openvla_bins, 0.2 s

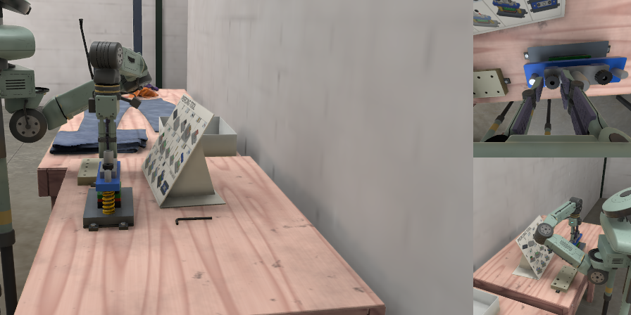R -338 -21 1394, -4 97 25, 12 25 -96, 31. Base. Camera 497, 4 -97 -25

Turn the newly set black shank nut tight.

129 128 129 132 49 107 67 128 128 128
